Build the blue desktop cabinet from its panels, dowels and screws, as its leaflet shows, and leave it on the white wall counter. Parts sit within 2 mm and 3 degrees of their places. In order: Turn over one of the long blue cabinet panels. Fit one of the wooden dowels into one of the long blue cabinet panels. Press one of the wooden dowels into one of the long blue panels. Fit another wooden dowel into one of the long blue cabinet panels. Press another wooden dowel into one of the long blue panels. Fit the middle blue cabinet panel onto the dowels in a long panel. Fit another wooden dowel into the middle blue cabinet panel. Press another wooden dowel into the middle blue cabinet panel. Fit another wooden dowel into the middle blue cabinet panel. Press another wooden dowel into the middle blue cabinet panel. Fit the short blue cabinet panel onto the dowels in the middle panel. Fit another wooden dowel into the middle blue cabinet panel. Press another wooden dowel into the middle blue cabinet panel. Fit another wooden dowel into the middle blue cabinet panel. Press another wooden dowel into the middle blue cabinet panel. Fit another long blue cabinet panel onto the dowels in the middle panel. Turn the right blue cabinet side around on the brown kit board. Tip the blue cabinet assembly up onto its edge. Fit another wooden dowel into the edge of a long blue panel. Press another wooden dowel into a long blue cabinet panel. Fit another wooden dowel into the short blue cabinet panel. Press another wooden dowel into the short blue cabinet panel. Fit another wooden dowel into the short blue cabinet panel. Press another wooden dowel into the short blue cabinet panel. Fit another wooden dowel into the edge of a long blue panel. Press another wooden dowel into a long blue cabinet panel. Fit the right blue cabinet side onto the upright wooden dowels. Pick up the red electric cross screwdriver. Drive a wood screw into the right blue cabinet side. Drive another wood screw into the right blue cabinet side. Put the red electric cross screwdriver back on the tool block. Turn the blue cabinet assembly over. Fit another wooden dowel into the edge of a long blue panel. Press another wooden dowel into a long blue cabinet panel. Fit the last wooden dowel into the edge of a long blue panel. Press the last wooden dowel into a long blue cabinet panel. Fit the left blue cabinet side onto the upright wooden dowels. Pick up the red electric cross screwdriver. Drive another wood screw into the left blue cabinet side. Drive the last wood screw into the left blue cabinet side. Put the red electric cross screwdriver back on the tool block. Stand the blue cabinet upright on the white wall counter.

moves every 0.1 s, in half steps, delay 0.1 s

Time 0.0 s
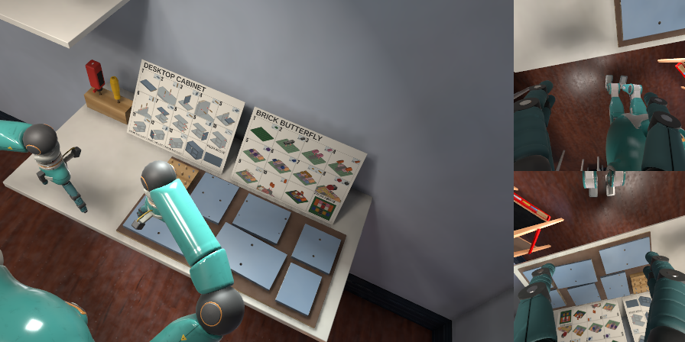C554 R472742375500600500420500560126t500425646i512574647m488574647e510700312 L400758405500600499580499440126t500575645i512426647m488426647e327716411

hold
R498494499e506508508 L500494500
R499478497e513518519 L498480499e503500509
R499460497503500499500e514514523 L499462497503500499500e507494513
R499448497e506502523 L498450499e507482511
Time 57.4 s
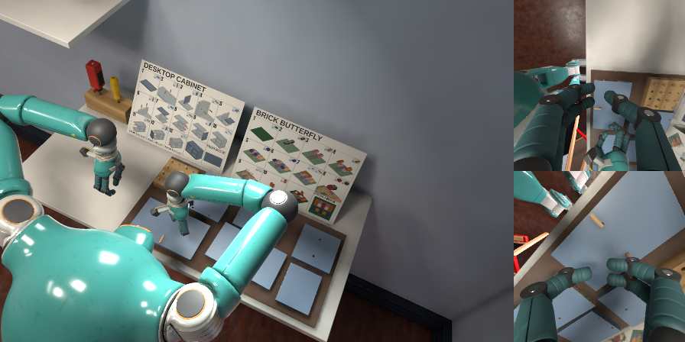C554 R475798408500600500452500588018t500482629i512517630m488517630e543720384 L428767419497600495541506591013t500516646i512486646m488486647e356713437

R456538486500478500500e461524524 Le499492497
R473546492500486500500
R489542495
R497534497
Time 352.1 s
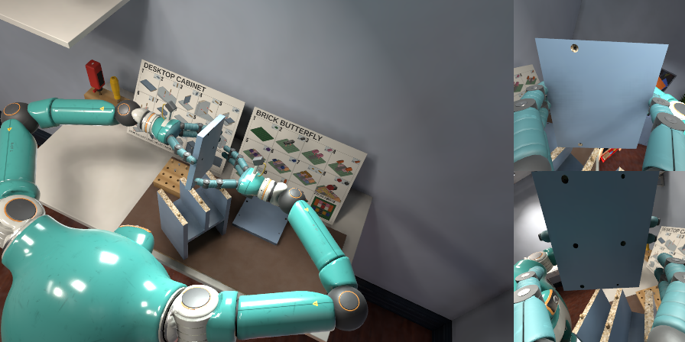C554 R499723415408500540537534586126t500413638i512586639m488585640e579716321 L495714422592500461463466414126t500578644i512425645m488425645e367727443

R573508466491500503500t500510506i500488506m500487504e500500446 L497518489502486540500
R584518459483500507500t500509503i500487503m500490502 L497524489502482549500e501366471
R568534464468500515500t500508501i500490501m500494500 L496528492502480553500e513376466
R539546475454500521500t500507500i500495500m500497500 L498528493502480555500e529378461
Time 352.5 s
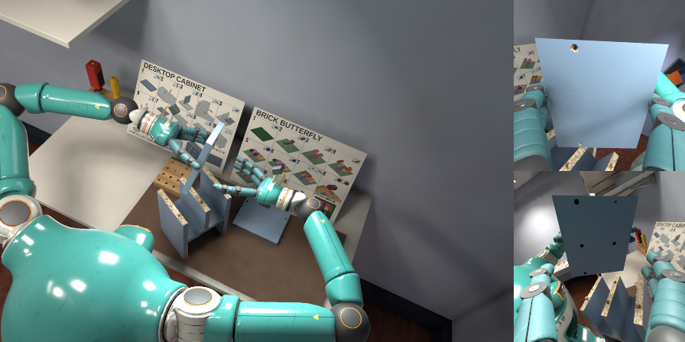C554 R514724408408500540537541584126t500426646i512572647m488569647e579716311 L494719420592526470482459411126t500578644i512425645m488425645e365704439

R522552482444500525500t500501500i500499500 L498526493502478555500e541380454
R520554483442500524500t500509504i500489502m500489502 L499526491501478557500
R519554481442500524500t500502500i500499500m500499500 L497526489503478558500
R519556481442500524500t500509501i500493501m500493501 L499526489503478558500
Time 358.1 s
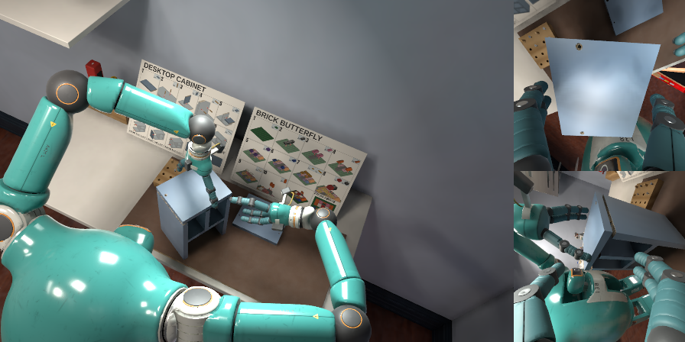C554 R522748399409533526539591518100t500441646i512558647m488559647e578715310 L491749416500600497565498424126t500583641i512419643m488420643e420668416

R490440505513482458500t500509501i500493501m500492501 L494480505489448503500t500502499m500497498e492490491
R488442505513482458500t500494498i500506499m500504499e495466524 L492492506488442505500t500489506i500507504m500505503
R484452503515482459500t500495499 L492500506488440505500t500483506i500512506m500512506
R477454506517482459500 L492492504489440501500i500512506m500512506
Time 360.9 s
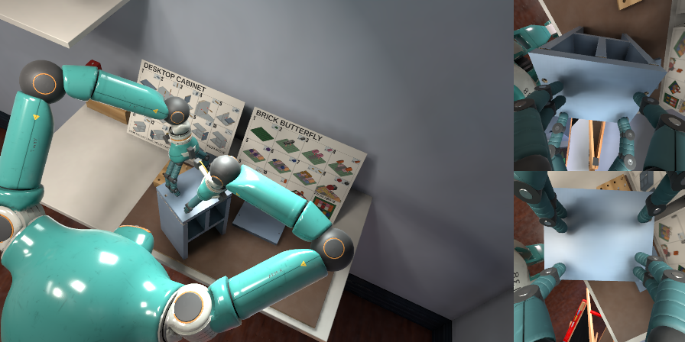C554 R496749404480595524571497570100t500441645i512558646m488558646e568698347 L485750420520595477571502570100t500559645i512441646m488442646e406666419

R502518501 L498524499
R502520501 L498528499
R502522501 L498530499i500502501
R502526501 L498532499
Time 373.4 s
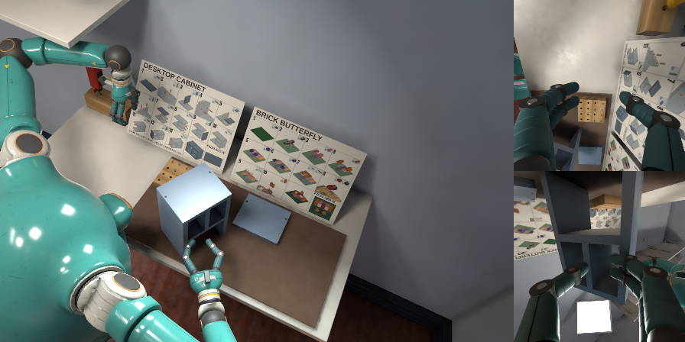C554 R496780384478500597403500478030t500476645i512522646m488523646e521726276 L427761487500600500539500592058t500538645i512463646m488463646e353711489

hold
hold
hold
hold
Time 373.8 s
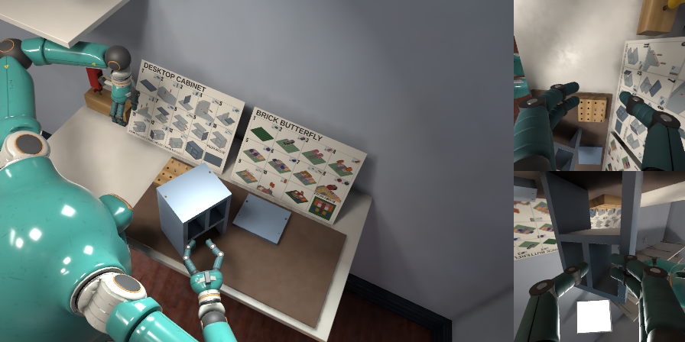C554 R496780384477500597403500477030t500476645i512522646m488523646e521726276 L427761486500600500539500592058t500538645i512463646m488463646e353711489

hold
L483500514
L465500531
L448500547
L435500555
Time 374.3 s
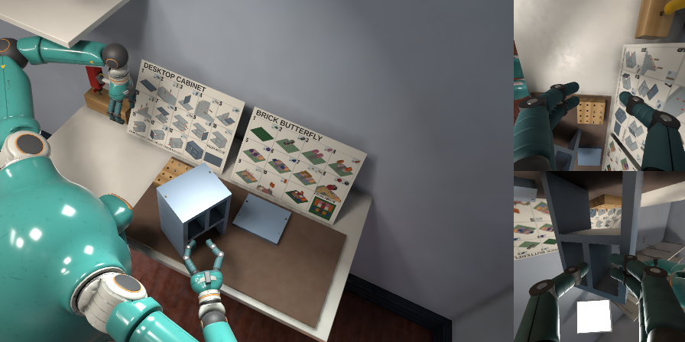C554 R496780384477500597403500477030t500476645i512522646m488523646e521726276 L422761491500600500539500592058t500538645i512463646m488463646e346709486

L429500560
L431500560
L434500563
L441500568
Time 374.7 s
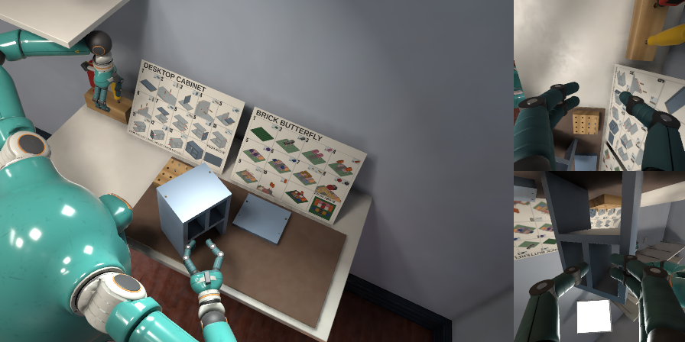C554 R496780384477500597403500477030t500476645i512522646m488523646e521726276 L409761503500600500539500592058t500538645i512463646m488463646e338704480

L462500576497500501500
L486500586
L506502590
L512500590
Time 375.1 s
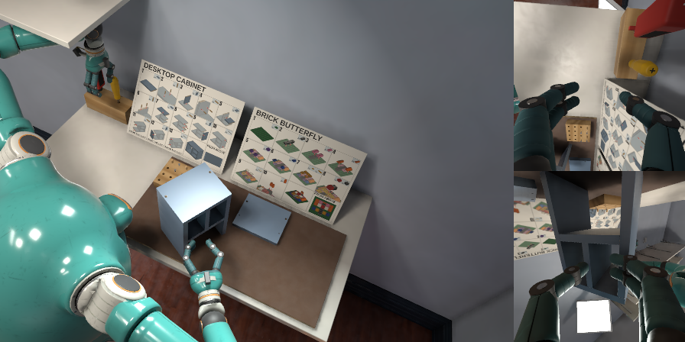C554 R496780383477500597403500477030t500476645i512522646m488523646e521726276 L401761519500600499539501592058t500538645i512463646m488463646e337705480

L502500589
L487500582
L465500565
L449500543
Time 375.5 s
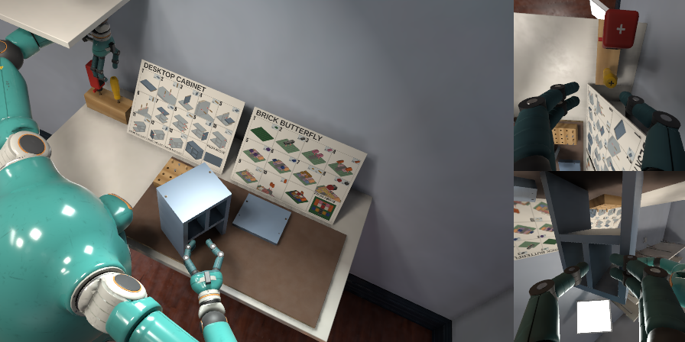C554 R496780384477500597403500477030t500476645i512522646m488523646e521726276 L401761539500600499539501592058t500538645i512463646m488463646e347712487

L448500526501500498500
L459500517
L473500513
L483500507
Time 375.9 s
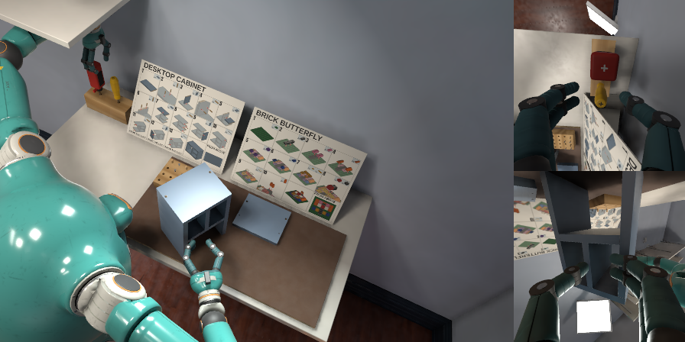C554 R496780384477500597403500477030t500476645i512522646m488523646e521726276 L390761546501600500540500592058t500538645i512463646m488463646e346712486

L492500504
L496500501
hold
hold
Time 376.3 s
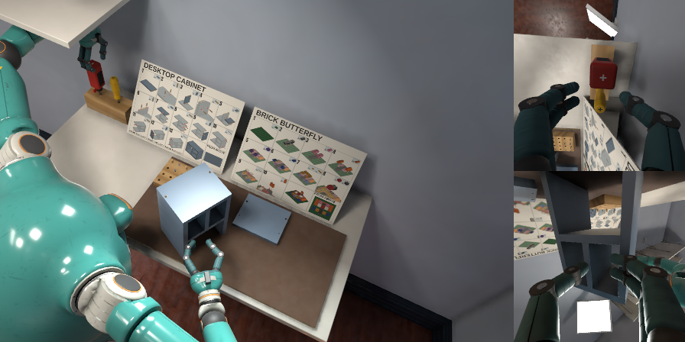C554 R496780384477500597403500477030t500476645i512522646m488523646e521726276 L388761547501600500539500592058t500538645i512463646m488463646e345712486

hold
L491504508
L481512515499502502500
L478528516
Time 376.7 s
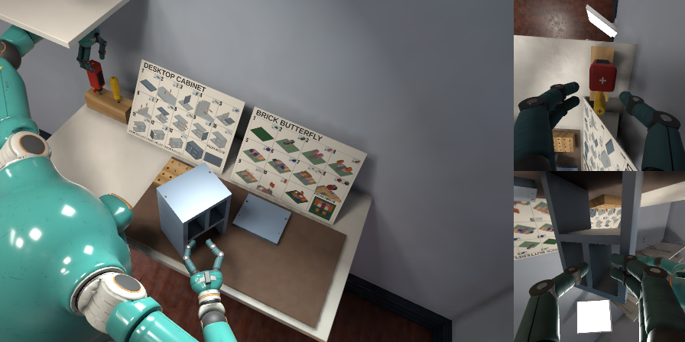C554 R496780384477500597403500477030t500476645i512522646m488523646e521726276 L387762548500600500540500592058t500538645i512463646m488463646e345712486

L481542513502502501500
L489550509
L495554503
L500558500e499504502
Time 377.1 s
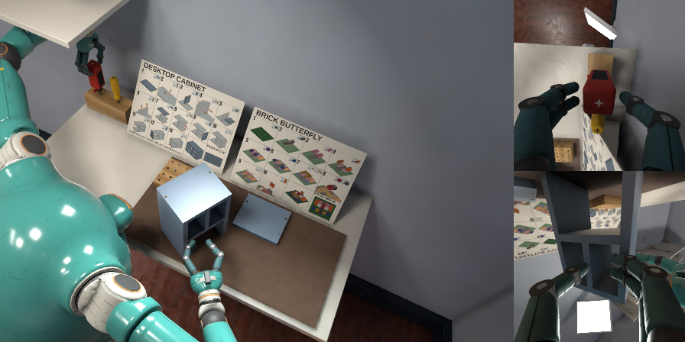C554 R496780384477500597403500477030t500476645i512522646m488523646e521726276 L383771551500600500541500591058t500538645i512463646m488463646e345714486

L499558502e501506503
L501546503
L500540500
L500524500
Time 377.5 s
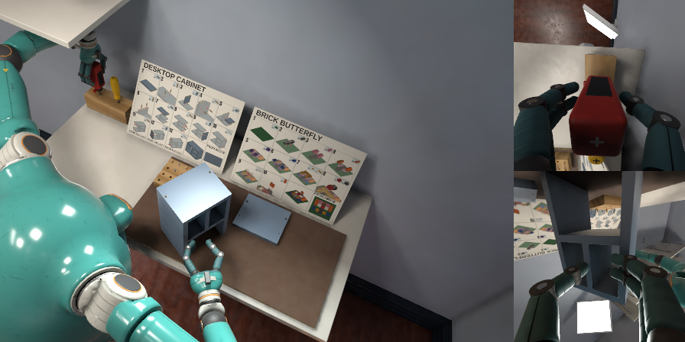C554 R496780384477500597403500477030t500476645i512522646m488523646e521726276 L383783551500600500541500591058t500538645i512463646m488463646e345716487

L500520500
L500510500
hold
hold
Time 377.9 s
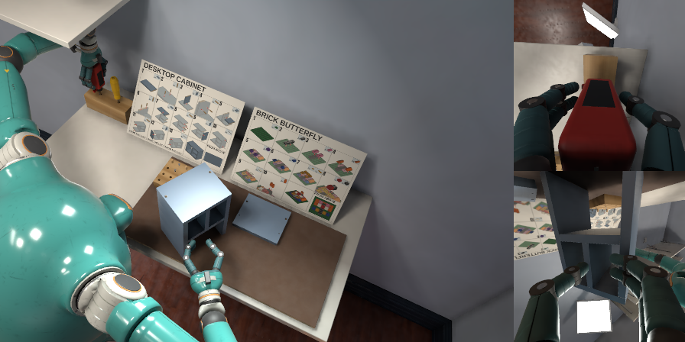C554 R496780384477500597403500477030t500476645i512522646m488523646e521726276 L383786551500600500541500591058t500538645i512463646m488463646e345717487

Lt500496500i500504500m500504500
Lt500488500i500512500m500512500
Lt500488500i500512500
Lt500488500i500512500m500512500
Lt500495500i500501500m500504500
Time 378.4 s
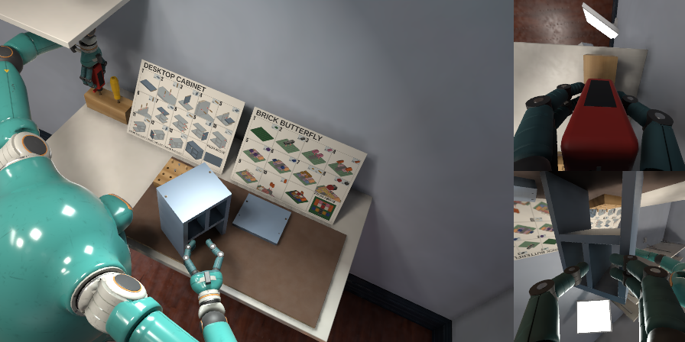C554 R496780384477500597403500477030t500476645i512522646m488523646e521726276 L383786551500600500541500591039t500529646i512472647m488472646e345717487

Lt500486495i500509497m500509497
Lt500472488i500520493m500519493
Lt500464481i500529488m500528489
L500498500t500465482
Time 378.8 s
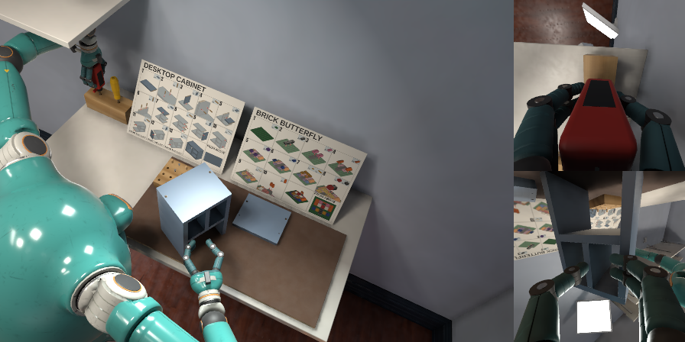C554 R496780384477500597403500477030t500476645i512522646m488523646e521726276 L383786551500600500541500591036t500526645i512473646m488473646e345717487

L500488500t500465482i500531488m500530489
L500472500
L500452500
L501436498
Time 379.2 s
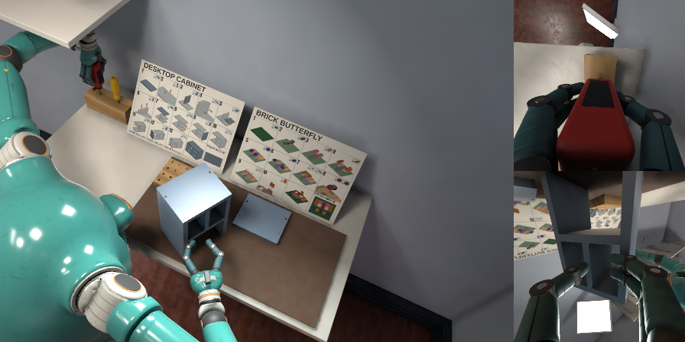C554 R496780384477500597403500477030t500476645i512522646m488523646e521726276 L383781551500600500541500591035t500525645i512473646m488473646e344716487

L501430498
L500432500
L500446500
L499462496
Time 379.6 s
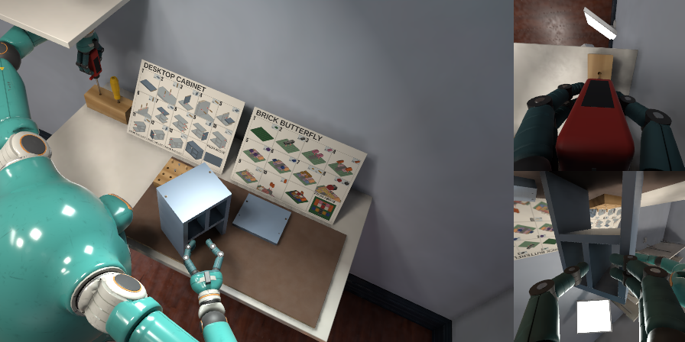C554 R496780384477500597403500477030t500476645i512522646m488523646e521726276 L383768551500600501541500591035t500525645i512473646m488473646e345713486

L494480477
L488492457
L479496433
L477498413
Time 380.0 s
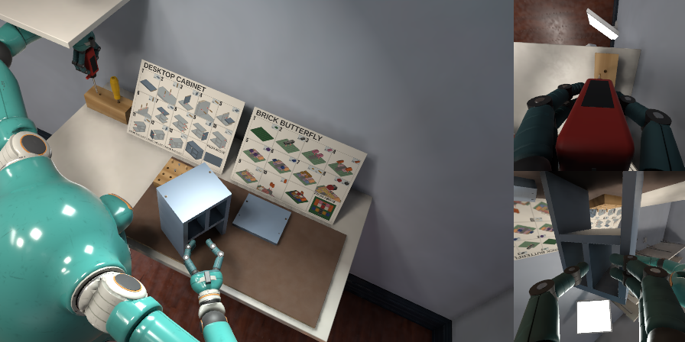C554 R496780384477500597403500477030t500476645i512522646m488523646e521726276 L382765544500600500541500591035t500525645i512473646m488473646e341709483

L485498405
L502498406499502502500
L529498415
L552500426500500500500
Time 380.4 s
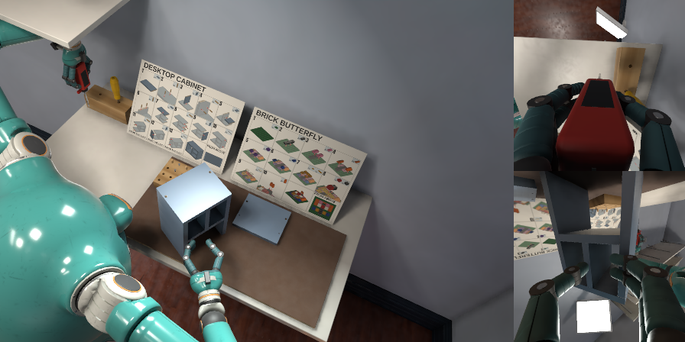C554 R496780384477500597403500477030t500476645i512522646m488523646e521726276 L380765524499600501541500591035t500525645i512473646m488473646e330697471

L570500438
L577498447
L581498450
L582498450
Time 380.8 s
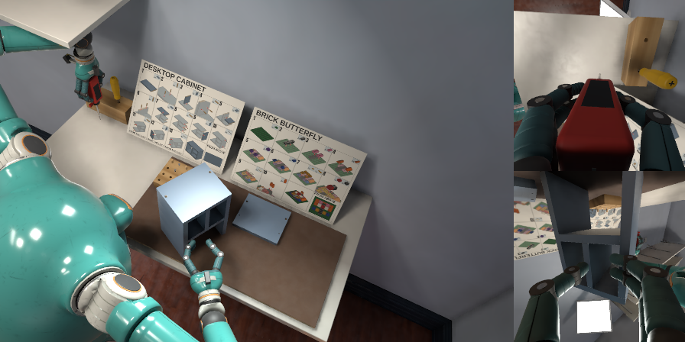C554 R496780384477500597403500477030t500476645i512522646m488523646e521726276 L395765510499600501541500591035t500525645i512473646m488473646e330697471

L583498448
L583500448
L581500448e553540546
L578500451
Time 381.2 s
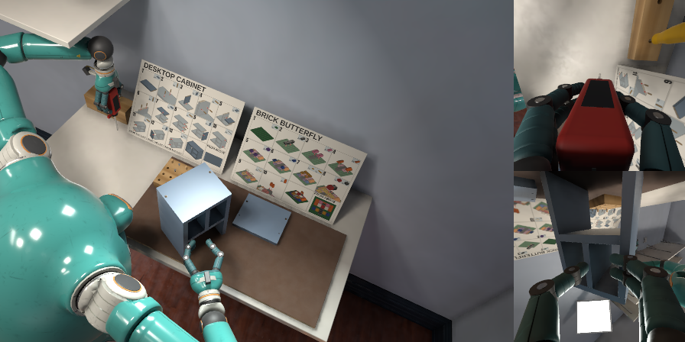C554 R496780384477500597403500477030t500476645i512522646m488523646e521726276 L415765497499600500541500591035t500525645i512473646m488473646e342708484

L569498459501498498500
L555502465
L537498476
L524498482
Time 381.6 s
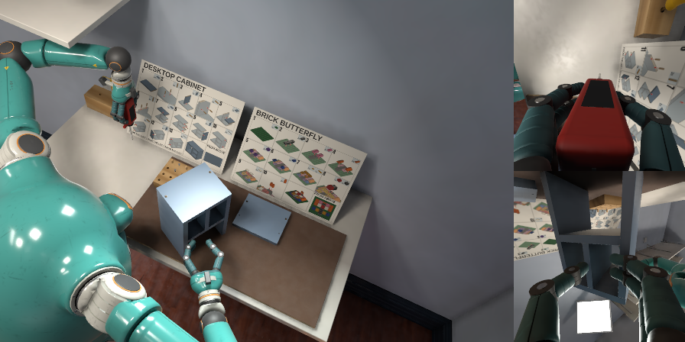C554 R496781384477500597403500477030t500476645i512522646m488523646e521726276 L427765490500600500541500591035t500525645i512473646m488473646e351713489

L513498492
hold
hold
hold
B500499502
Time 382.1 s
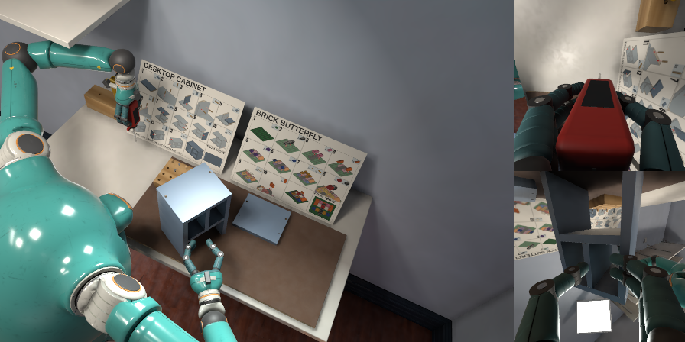C554 R496780384477500597403500477030t500476645i512522646m488523646e521726276 L429765488500600500541500591035t500525645i512473646m488473646e355715491

B499495508
B498489516
B497483525
B496477532
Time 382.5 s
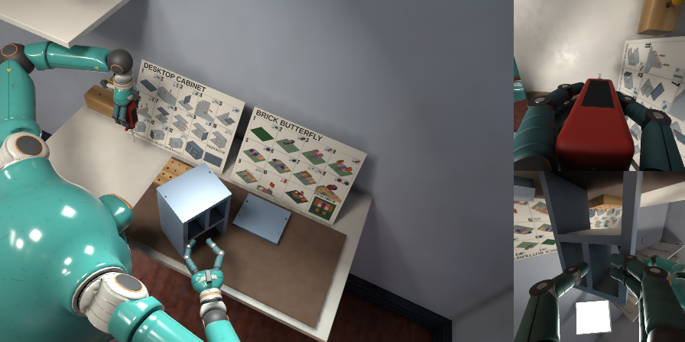C554 R497780384474501597403500474030t500476645i512522646m488523646e527726278 L426765487500600500538500593035t500525645i512473646m488473646e351715484

B496473538
B496470544
B495467548
B495465551
